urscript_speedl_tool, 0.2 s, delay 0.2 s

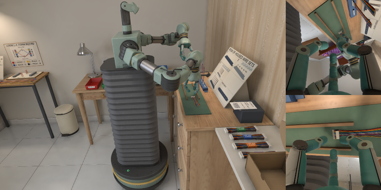R 286 583 1183, 1 99 16, -62 13 -78, 31, tips 0 -24 147, 20 12 147, -20 12 147. L 283 429 1424, -1 82 -58, 100 -1 -3, 26, tips 0 21 147, 18 -11 146, -18 -11 147. Base. Camera 1588, -4 45 89, 100 9 0

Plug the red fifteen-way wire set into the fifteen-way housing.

speedl(in_tool([0.071, 0.038, -0.013, -0.09, 0.21, 1.39]), a=5) # right
rq_move(199) # right
set_thumb([0.000, 0.000, 0.000]) # right
set_index([0.000, 0.000, 0.000]) # right
set_middle([0.000, 0.000, 0.000]) # right
speedl(in_tool([0.005, -0.005, -0.004, -0.01, -0.01, 0.02]), a=5) # left
rq_move(208) # left
set_thumb([0.000, 0.000, 0.000]) # left
set_index([0.000, 0.000, 0.000]) # left
set_middle([0.000, 0.000, 0.000]) # left
set_base([0.000, 0.000, 0.00])
